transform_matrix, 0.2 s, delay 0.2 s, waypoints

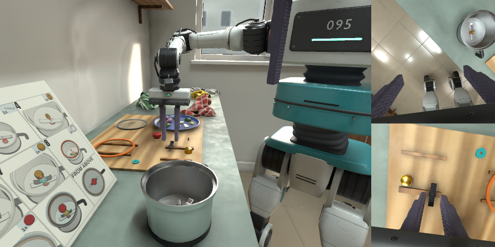R 330 -386 54, 0 0 -100, 58 -81 -1, 31. L 466 45 301, 0 0 -100, 0 -100 0, 128. Base. Camera 786 82 334, -71 -62 -33, -66 75 1
right matrix: 0.812 0.584 -0.002 0.330 0.584 -0.812 0.005 -0.386 0.001 -0.005 -1.000 0.054; gripper: 0.031
left matrix: 1.000 0.000 0.000 0.466 0.000 -1.000 0.000 0.045 0.000 0.000 -1.000 0.301; gripper: 0.128
base: 0.000 0.000 0.000

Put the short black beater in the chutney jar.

right matrix: 0.813 0.583 -0.002 0.330 0.583 -0.813 0.003 -0.386 0.000 -0.004 -1.000 0.048
left matrix: 1.000 0.000 0.001 0.466 0.000 -1.000 0.000 0.045 0.001 0.000 -1.000 0.301
